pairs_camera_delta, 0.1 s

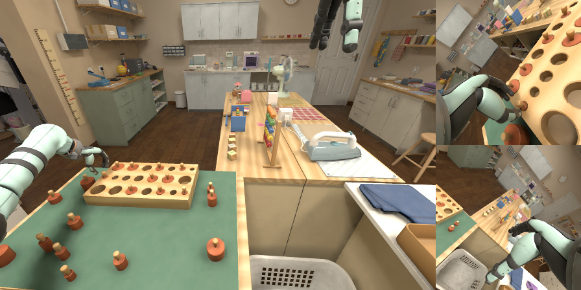R 147 -134 232, 3 86 50, 13 -50 86, 81, tips 13 -10 103, 18 89 104, 3 90 105. L -446 89 677, 2 87 50, -25 49 -84, 28, tips 13 -19 105, 20 -59 105, 5 -59 105. Base. Head 7 20. Camera 512, -2 -86 -50

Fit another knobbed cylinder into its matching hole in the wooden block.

R: position x=+0 y=+0 z=+0 | L: position x=-29 y=+0 z=-17 rotation rx=-0.3 ry=-4.7 rz=-2.8 grip=-3 thumb thumb_x=+0 thumb_y=-2 thumb_z=+0 index index_x=+0 index_y=+1 index_z=+0 middle middle_x=+0 middle_y=+2 middle_z=+0 | base forward=+0 left=+0 turn_left=+0.0 | head pan=-0.1 tilt=+0.0
